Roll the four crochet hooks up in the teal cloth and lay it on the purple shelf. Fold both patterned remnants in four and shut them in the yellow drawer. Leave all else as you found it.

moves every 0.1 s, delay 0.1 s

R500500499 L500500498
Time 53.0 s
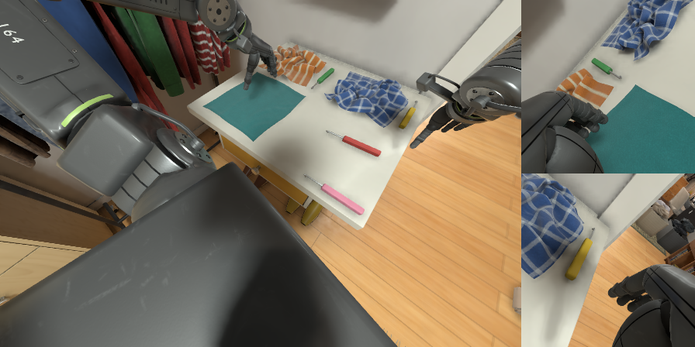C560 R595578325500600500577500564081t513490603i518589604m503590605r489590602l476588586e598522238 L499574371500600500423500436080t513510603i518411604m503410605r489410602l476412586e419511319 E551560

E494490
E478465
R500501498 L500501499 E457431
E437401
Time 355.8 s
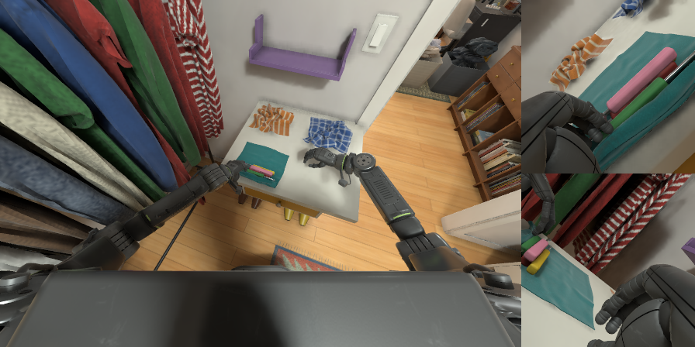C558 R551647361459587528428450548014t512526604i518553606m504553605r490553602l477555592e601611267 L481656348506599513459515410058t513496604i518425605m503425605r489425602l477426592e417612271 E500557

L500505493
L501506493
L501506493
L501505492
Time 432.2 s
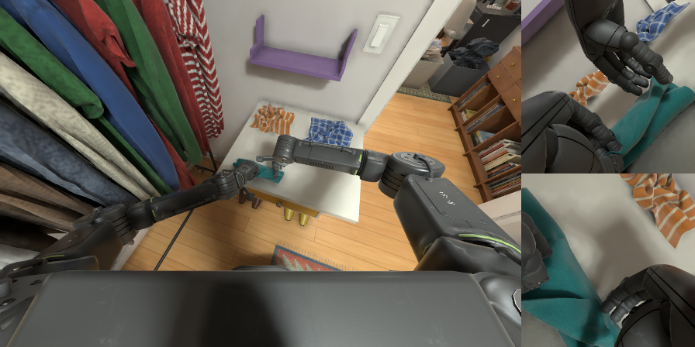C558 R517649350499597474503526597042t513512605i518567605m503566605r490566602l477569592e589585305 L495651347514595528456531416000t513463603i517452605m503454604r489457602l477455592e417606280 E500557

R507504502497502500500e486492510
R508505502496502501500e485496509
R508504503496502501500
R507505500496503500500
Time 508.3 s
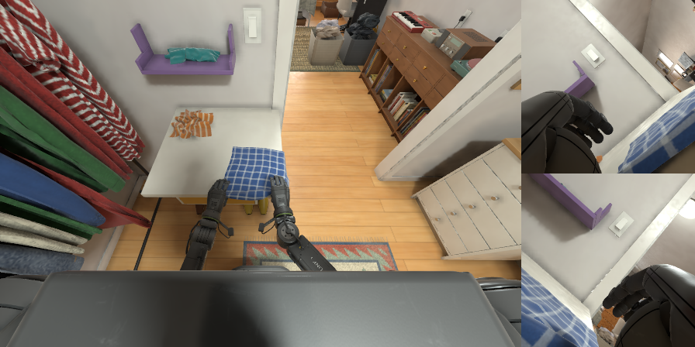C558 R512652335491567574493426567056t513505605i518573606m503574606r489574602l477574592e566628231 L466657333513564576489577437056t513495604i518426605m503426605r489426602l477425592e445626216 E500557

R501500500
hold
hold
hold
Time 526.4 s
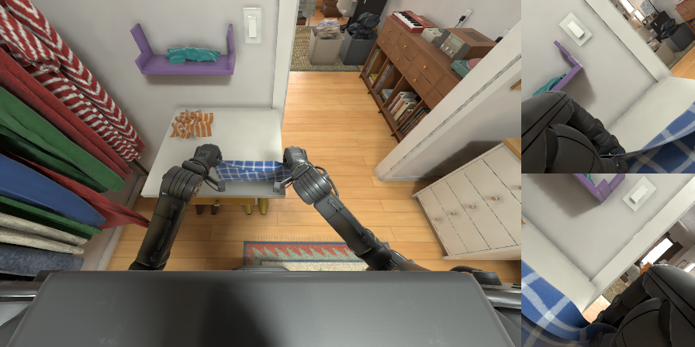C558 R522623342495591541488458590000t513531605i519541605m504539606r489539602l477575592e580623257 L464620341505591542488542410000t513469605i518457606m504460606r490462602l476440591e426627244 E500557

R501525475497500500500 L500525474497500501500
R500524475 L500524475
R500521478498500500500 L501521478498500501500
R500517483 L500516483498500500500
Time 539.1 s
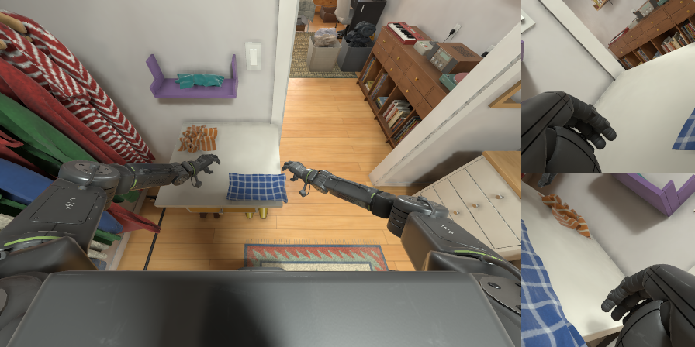C558 R532677365472591530441460570046t512510604i518568605m503569605r490569602l477571592e590603286 L443673372522593531446538425040t512487605i518435605m503434605r489434602l477432592e407586296 E500557

R509499492505486503500 L480498495503513498500e504503501
R506500494504489502500 L485499496502510498500e503506498
R503500496
hold
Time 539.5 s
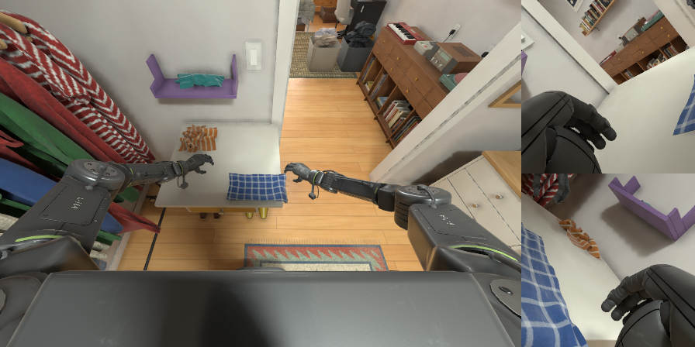C558 R535676363465589530432454557046t512510604i518568605m503569605r490569602l477571592e591598291 L436672371529591530437542435040t512487605i518435605m503434605r489434602l477432592e409586297 E500557

hold
hold
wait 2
Re504500500 L500500499e496497501
R501500499 Le493497501
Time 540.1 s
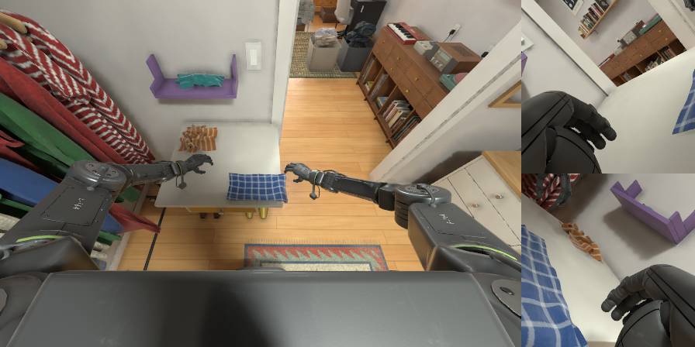C558 R535676362464588530432453556046t512510604i518568605m503569605r490569602l477571592e591597291 L436672371530591530436542435040t512487605i518435605m503434605r489434602l477432592e409587297 E500557

Re509502500 L500499499e490497501
Re510503500 Le489497501
Re511504500 Le489498500
Re512505500 L501500499e488499500
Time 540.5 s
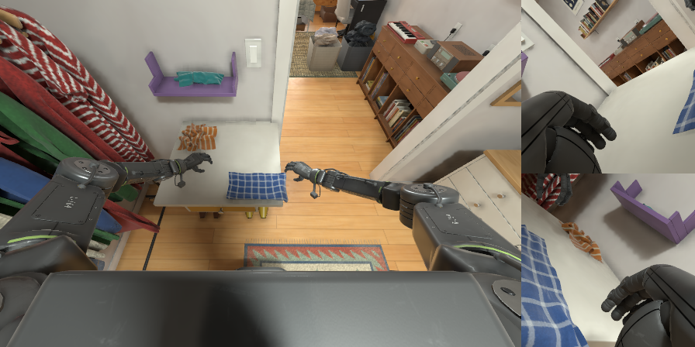C558 R535673362464589530432454556046t512510604i518568605m503569605r490569602l477571592e594595291 L435669371530591530437542435040t512487605i518435605m503434605r489434602l477432592e406584297 E500557

Re513506500 Le487500499
Re514506500 Le486500499
Re514507500 Le486501498
Re514508500 Le486502498
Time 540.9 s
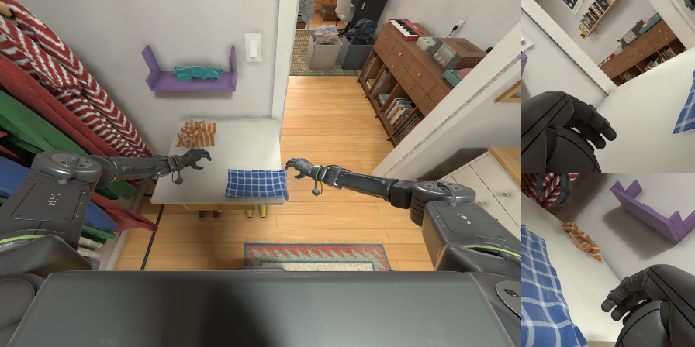C558 R535666363464589530432453556046t512510604i518568605m503569605r490569602l477571592e598592290 L436663371530591530436542435040t512487605i518435605m503434605r489434602l477432592e402578296 E500557

Re513508500 Le487503497
Re512508500 Le488503497
Re511507500 Le489503497
Re510507501 Le491504497
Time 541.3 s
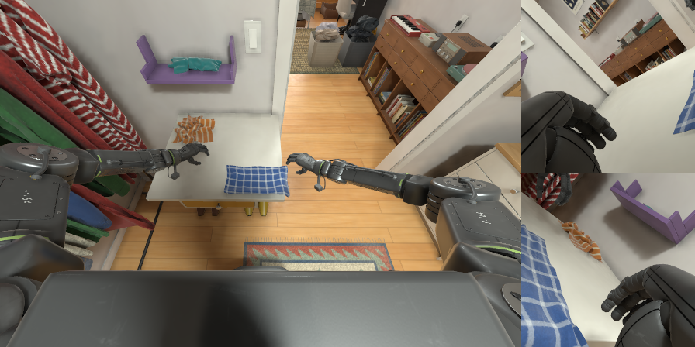C558 R535657363464589530432454556046t512510604i518568605m503569605r490569602l477571592e603586290 L435653371530591530437542435040t512487605i518435605m503434605r489434602l477432592e397570295 E500557

R500500499e510506501 Le491504497
Re510507501 Le492505496
Re509507501 Le492505496
Re508506501 Le493505496
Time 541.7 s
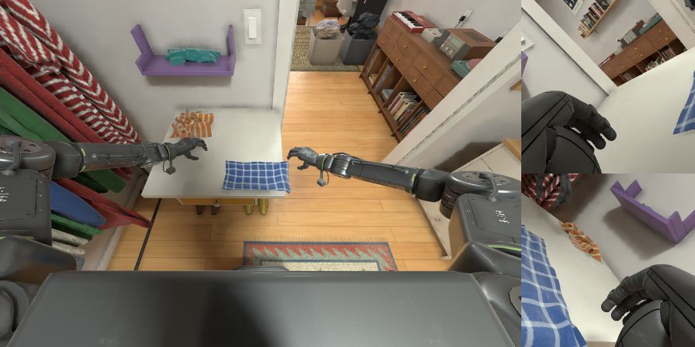C558 R535647363464589530432454556046t512510604i518568605m503569605r490569602l477571592e607580290 L435643371530591530437542435040t512487605i518435605m503434605r489434602l477432592e393563293 E500557

Re507505502 Le495504497
Re507505502 Le495505497
Re506504502 Le496504497
R500502499e504503502 L501501499e497504497
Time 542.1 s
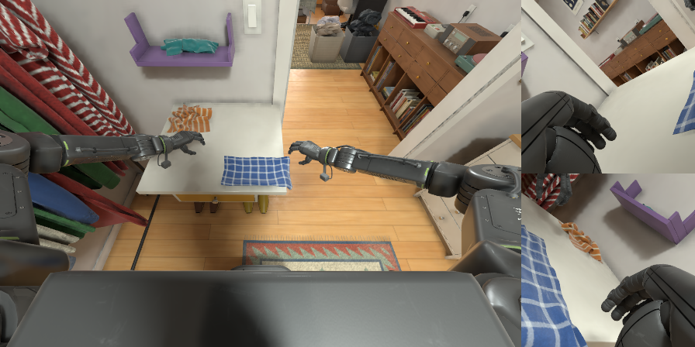C558 R535639363464588530432453556046t512510604i518568605m503569605r490569602l477571592e609575290 L435635371530591530437542435040t512487605i518435605m503434605r489434602l477432592e391557292 E500557

Re503502502 Le498502498
Re502501502 Le499502499
hold
Re501499502 Le500500500
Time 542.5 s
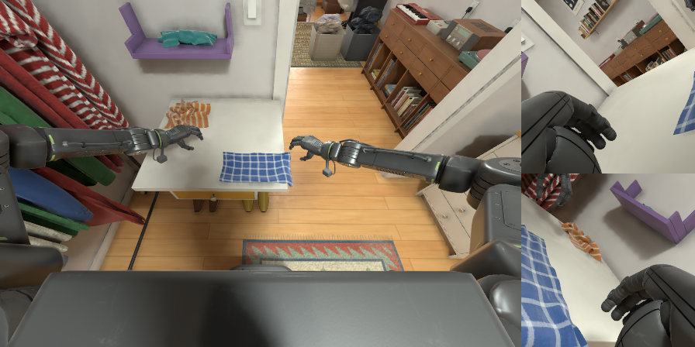C558 R535633363464588530432453556046t512510604i518568605m503569605r490569602l477571592e611570290 L435629371530591530437542435040t512487605i518435605m503434605r489434602l477432592e389552290 E500557

hold
hold
L500501499
hold
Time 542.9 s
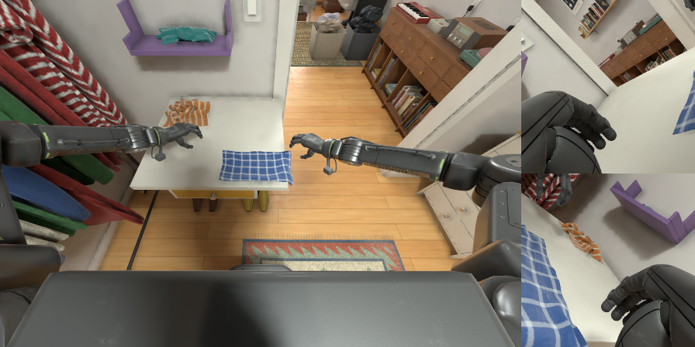C558 R535631363464588530432453556046t512510604i518568605m503569605r490569602l477571592e611569290 L436627371530591530437542435040t512487605i518435605m503434605r489434602l477432592e389551290 E500557

hold
R502504497501498502500t500498500i500502500m500502500r500502500l500502500 L501501499
R503506496503497505500
R505510494505495508500
R507512493507493511500
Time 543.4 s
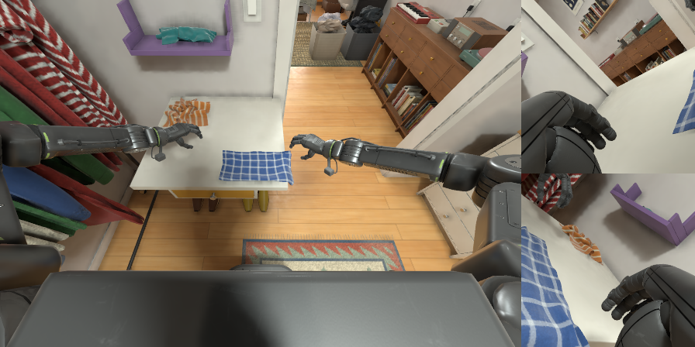C558 R535632362462587530432451555049t512508604i518570605m503570605r490570602l477573592e611569289 L435627371530591530437542435040t512487605i518435605m503434605r489434602l477432592e389551290 E500557

R508514492508492512500
R508514492509491513500e496519496
R507515492509491513500
R506516493509491513500
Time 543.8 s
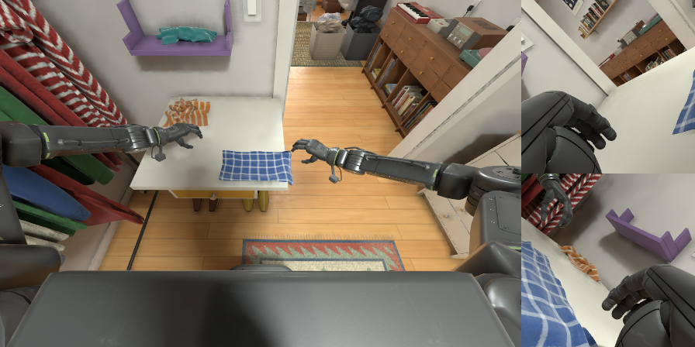C558 R537635360448578534435438544050t512508604i518570605m503570605r490571602l477573592e611575287 L435627371530591530437542435040t512487605i518435605m503434605r489434602l477432592e389551290 E500557

R503517495508492514500
R500518496507493514500
R498518497507494515500
R498518498507494515500
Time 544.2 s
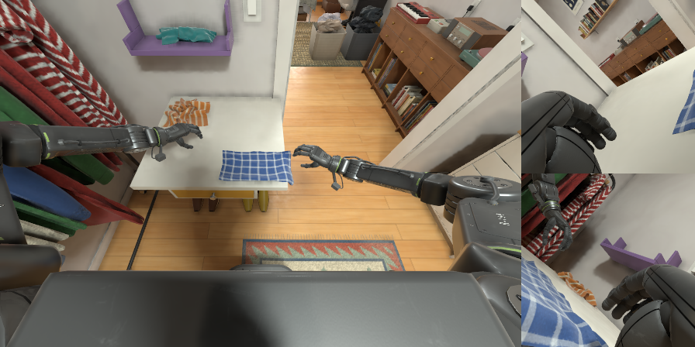C558 R537641359432565534443424531050t512508604i518570605m503570605r490571602l477573592e606583288 L435627371530591530437542435040t512487605i518435605m503434605r489434602l477432592e389551290 E500557

R498519498508494515500
R496518498507494514500
R490514500505495510500
R483509502
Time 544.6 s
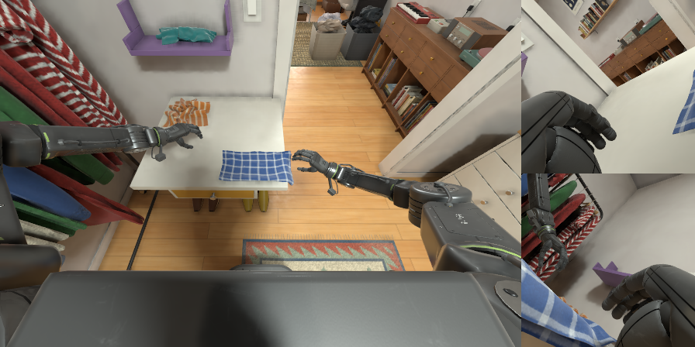C558 R536646358419549534456413520050t512508604i518570605m503570605r490571602l477573592e595595291 L435627371530591530437542435040t512487605i518435605m503434605r489434602l477432592e389551290 E500557

R478505504
R477503504
R480502504
R485502503
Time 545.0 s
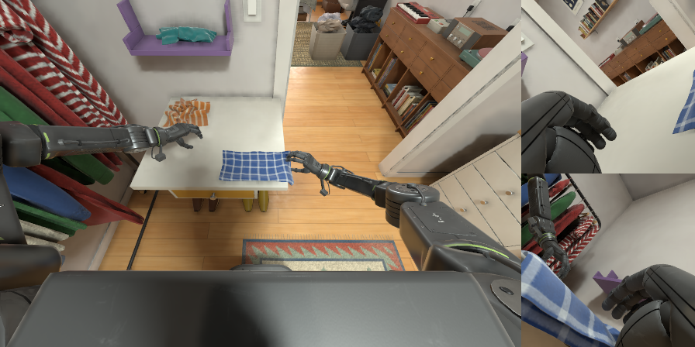C558 R529648359416544532459410517050t512508604i518570605m503570605r490571602l477573592e587599293 L436627371530591530437542435040t512487605i518435605m503434605r489434602l477432592e389551290 E500557

hold
R496501500
hold
hold
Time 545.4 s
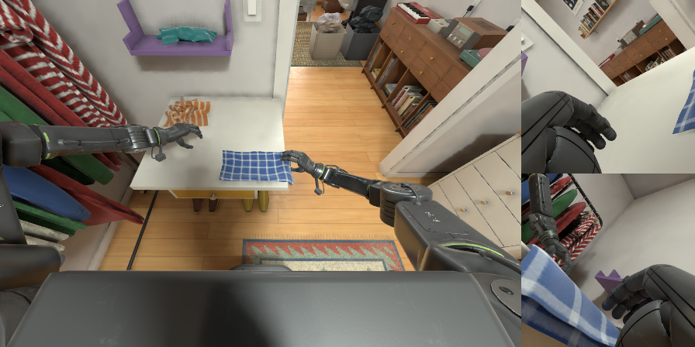C558 R525649360416544532459410517050t512508604i518570605m503570605r490571602l477573592e585600294 L436627371530591530437542435040t512487605i518435605m503434605r489434602l477432592e389551290 E500557

hold
R501503499
R502505498
R502507496
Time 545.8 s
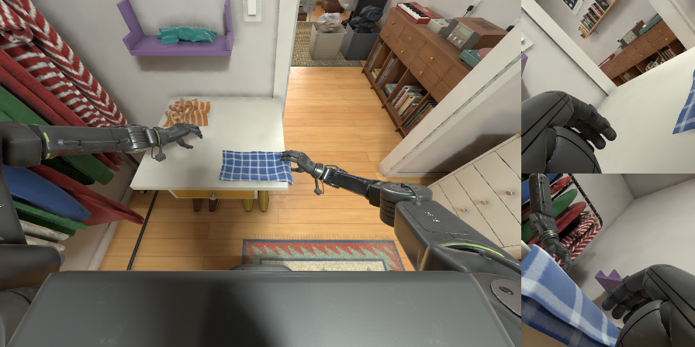C558 R525649360416544532459410517050t512508604i518570605m503570605r490571602l477573592e585600294 L435627371530591530437542435040t512487605i518435605m503434605r489434602l477432592e389551290 E500557

R501509496
R499508496
R496506497
R494503498
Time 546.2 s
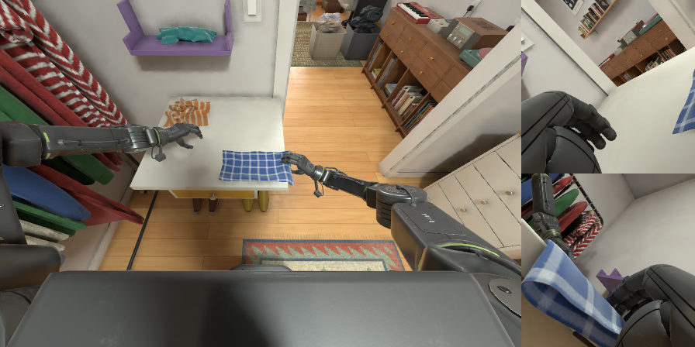C558 R525651359416544533459410517050t512508604i518570605m503570605r490571602l477573592e583601293 L435627371530591530437542435040t512487605i518435605m503434605r489434602l477432592e389551290 E500557

R492502499
R493501499
R494499499
R498496500
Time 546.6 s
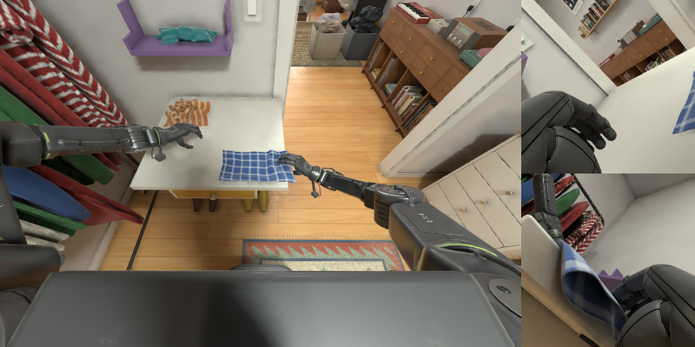C558 R522652359416544532459410517050t512508604i518571605m503571605r490571602l477573592e582602293 L435627371530591530437542435040t512487605i518435605m503434605r489434602l477432592e389551290 E500557

R503494500
R507494500
R509495500
R509496500
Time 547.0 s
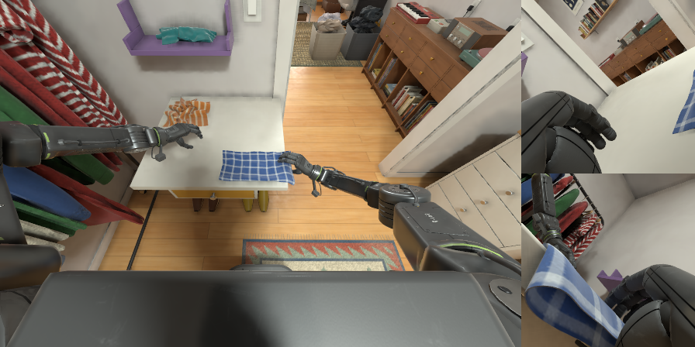C558 R523650359417544532459410517050t512508604i518570605m503571605r490571602l477573592e584601293 L436627371530591530437542435040t512487605i518435605m503434605r489434602l477432592e389551290 E500557

R507498500
R504499500
hold
hold
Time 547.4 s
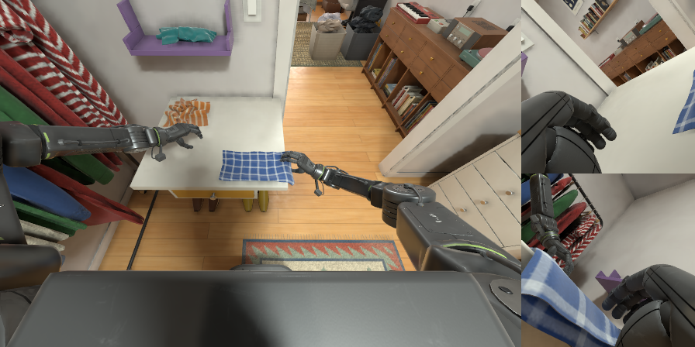C558 R525648359417544533459410517050t512508604i518570605m503571605r490571602l477573592e586600293 L435627371530591530437542435040t512487605i518435605m503434605r489434602l477432592e389551290 E500557

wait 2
R501500499
R502498500
R503496500
R503495500
R504495500
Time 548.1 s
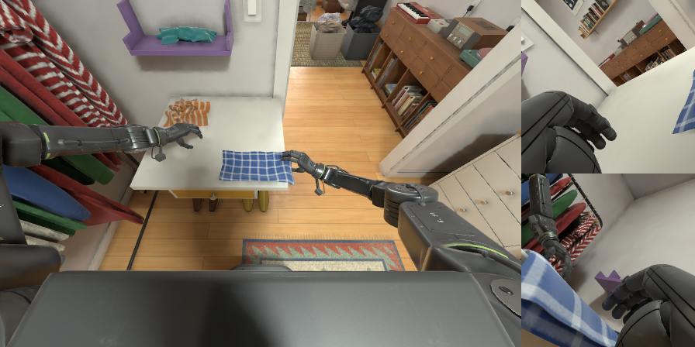C558 R525647359417544533459410517050t512508604i518570605m503571605r490571602l477573592e587599293 L435627371530591530437542435040t512487605i518435605m503434605r489434602l477432592e389551290 E500557

R504494500
R504494499501500501500
R504494499
R504494499
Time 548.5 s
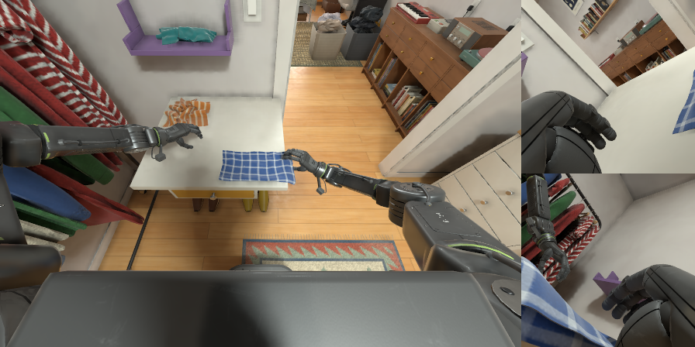C558 R527645359416544533459410516050t512508604i518570605m503571605r490571602l477573592e589597293 L435627371530591530437542435040t512487605i518435605m503434605r489434602l477432592e389551290 E500557

R504493499500500500500
R504493499
R503493500
R503494500e506491503
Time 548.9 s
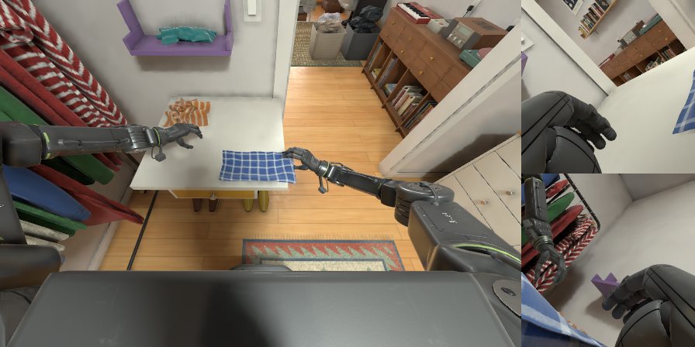C558 R528642359417544533459410516050t512508604i518570605m503571605r490571602l477573592e592596292 L435627371530591530437542435040t512487605i518435605m503434605r489434602l477432592e389551290 E500557

R501494499
R500495499
R498496499
R497498499
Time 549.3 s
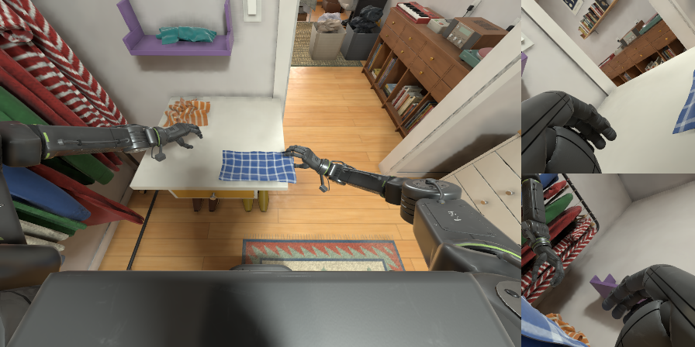C558 R528640359416544533459410516050t512508604i518570605m503571605r490571602l477573592e593594293 L435627371530591530437542435040t512487605i518435605m503434605r489434602l477432592e389551290 E500557

R497499499
hold
hold
hold
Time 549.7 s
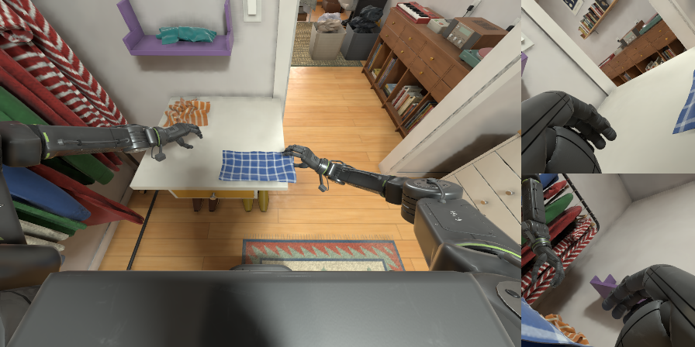C558 R527640359416544533459410516050t512508604i518570605m503571605r490571602l477573592e594593293 L435627371530591530437542435040t512487605i518435605m503434605r489434602l477432592e389551290 E500557

Rt500503500i500497500m500497500r500497500l500498500
R502501499t500506500i500494500m500495500r500495500l500496500
R502502499m500495500
R503503499t500505500i500495500m500495500r500495500l500497499
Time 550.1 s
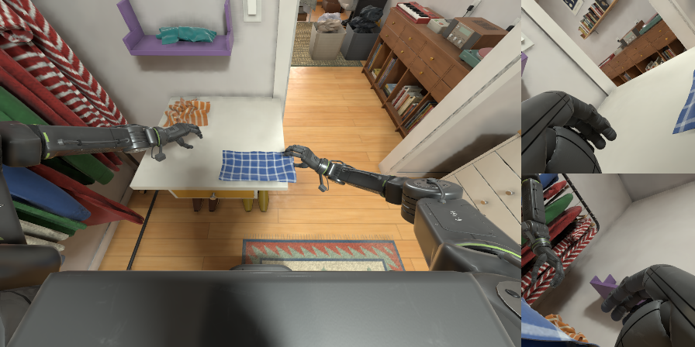C558 R527640359416544533459410516043t512511604i518567605m503567605r490568602l477570592e594593293 L435627371530591530437542435040t512487605i518435605m503434605r489434602l477432592e389551290 E500557

R502504498t500504500i500495500m500495500r500495500l500497500
R502504498t500504500m500495500r500495500l500496500
R502504499t500504500i500496500m500495500r500494500l500495500
R503504499t500504500i500496500m500495500r500494500
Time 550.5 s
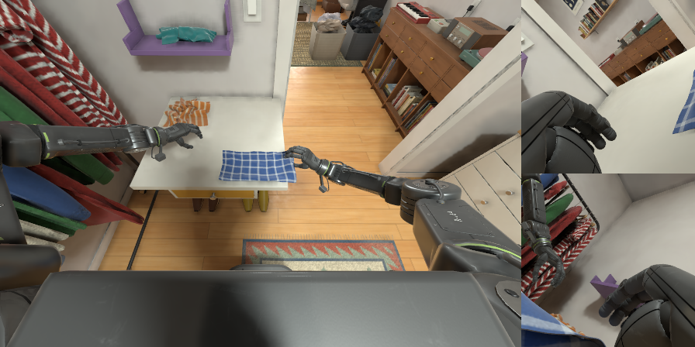C558 R527641359416544533459410516032t512516604i518561605m503561605r490562603l477566592e593594293 L435627371530591530437542435040t512487605i518435605m503434605r489434602l477432592e389551290 E500557

R503504499t500504500i500496500m500495500r500494500l500496500
R503503498t500504500i500496500m500495500r500494500l500495500
R502503498t500504500i500496500m500495500r500494500l500495500
R502503499t500505500i500496500m500495500r500494500l500495500
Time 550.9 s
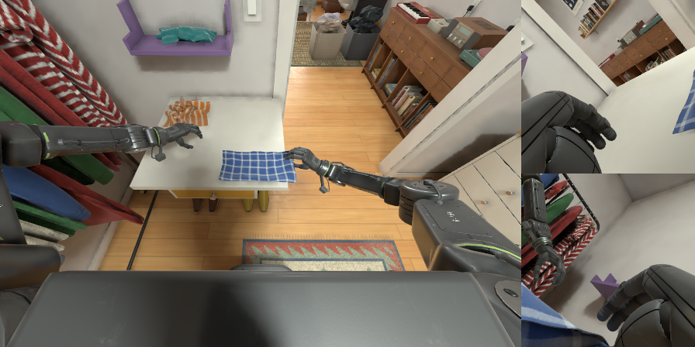C558 R528642359416544533459410516022t512521605i518556605m503555605r490554603l477560592e593594293 L435627371530591530437542435040t512487605i518435605m503434605r489434602l477432592e389551290 E500557

R502504499t500505500i500496500m500495500r500494500l500495500
R503504499t500505500i500496500m500495500r500494500l500495500
R503504499t500505500i500496500m500495500r500494499l500494500
R503504498t500505500i500495500m500495500r500494499l500494500
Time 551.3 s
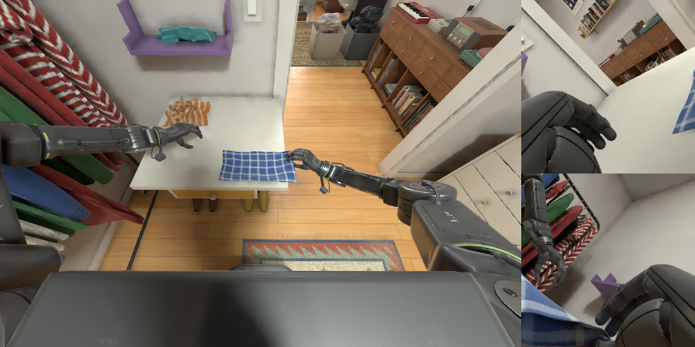C558 R529643359416544533459410516010t513527605i518551605m503548605r490546602l476553592e592595293 L435627371530591530437542435040t512487605i518435605m503434605r489434602l477432592e389551290 E500557

R502504498t500505500i500495500m500494500r500494500l501494500
R502504498t500505500i500495500m500494500r500495500l501494500
R502503499t500505500i500495500m500494500r500496500l500494500
Rt500505500i500495500m500495500l500494500
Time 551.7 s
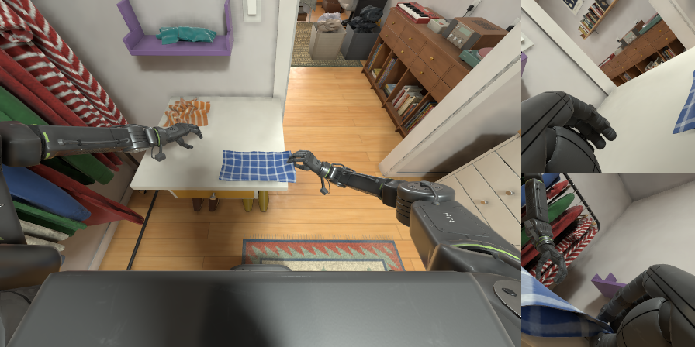C558 R529644358416544533459410516000t513531605i518546606m503542606r489539602l477545592e592596292 L435627371530591530437542435040t512487605i518435605m503434605r489434602l477432592e389551290 E500557

R501502499t500507500i500494499l500495500
Rt500508499i500493498
R501501499t501510497i499494498m501495497
Rt501517495i499491497m501494497
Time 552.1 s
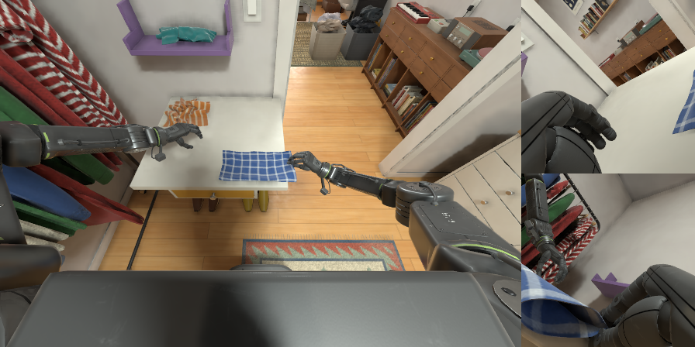C558 R530644358416544533459410516000t512531606i518544606m503541607r489538602l477540592e592596292 L435627371530591530437542435040t512487605i518435605m503434605r489434602l477432592e389551290 E500557

Rt502521493i499489496m501493496
hold
hold
Ri497490496
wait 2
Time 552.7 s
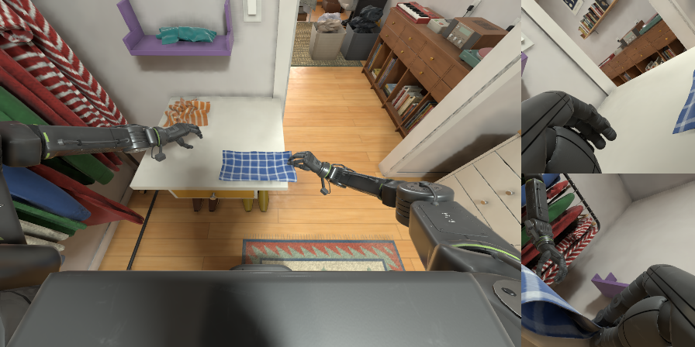C558 R530644358416544533459410516000t512532606i519542606m503542607r489538602l477540592e592596292 L435627371530591530437542435040t512487605i518435605m503434605r489434602l477432592e389551290 E500557

hold
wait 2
R500500499
R498494499500500497500 L500501499
R495487499500500494500 L499501499501501500500
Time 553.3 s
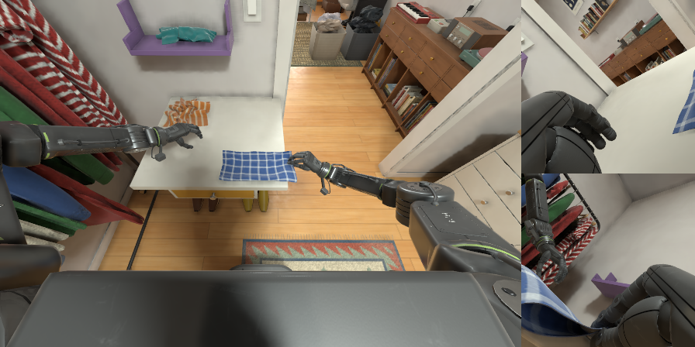C558 R529644358416544533459410516000t511532606i518543606m503542607r489538602l477540592e592596292 L435627371530591530437542435040t512487605i518435605m503434605r489434602l477432592e389551290 E500557

R490478499500500490500 L497501498501502501500
R486470499500500487500 L496501497500503501500e500500500
R481467498500500485500 L496502497500503500500
R478467498500500484500 L496502497
